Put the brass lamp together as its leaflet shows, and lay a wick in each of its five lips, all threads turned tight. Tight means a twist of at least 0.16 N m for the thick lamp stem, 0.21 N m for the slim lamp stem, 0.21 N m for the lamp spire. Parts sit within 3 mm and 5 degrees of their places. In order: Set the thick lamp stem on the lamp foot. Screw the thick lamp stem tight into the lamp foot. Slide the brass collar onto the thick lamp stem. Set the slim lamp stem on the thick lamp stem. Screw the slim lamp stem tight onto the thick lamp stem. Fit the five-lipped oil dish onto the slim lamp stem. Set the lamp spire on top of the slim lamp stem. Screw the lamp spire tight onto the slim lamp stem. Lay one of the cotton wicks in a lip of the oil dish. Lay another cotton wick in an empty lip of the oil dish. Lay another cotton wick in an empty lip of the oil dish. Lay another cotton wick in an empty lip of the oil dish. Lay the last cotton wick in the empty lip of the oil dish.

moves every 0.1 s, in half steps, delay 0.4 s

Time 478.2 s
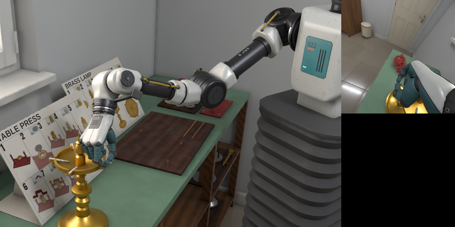C525 R461651487524597490456502410000t518537606i519552608m507545564r490542558l478541552e530615546

R504500500
hold
hold
hold
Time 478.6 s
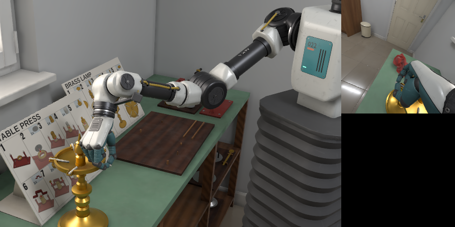C525 R461653487524597490456502410000t518537606i519552608m507545564r490542558l478541552e530616547

Rt500502500i500498499
Rt501500500i500499500
Rt500498500i500502500
Rt500496500i500504500
hold
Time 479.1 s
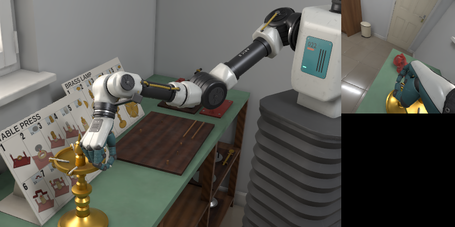C525 R461654487524597490456502410000t518537606i519552608m507545564r490542558l478541552e530616547

Rt500499500i499505500m500499503r500500502l500500502
Rt500501500m500500506r500500504
Rr500499504l501498505
Rm499500506r500500504
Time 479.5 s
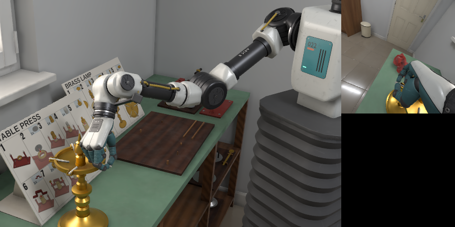C525 R461654487524597490456502410000t518535606i519554608m507545564r490542558l478541552e530616547

Rm499500502r500500502l500500503
Rm499500502r500500502l500500502
Rm500500502r500500502l500500502
R506494499
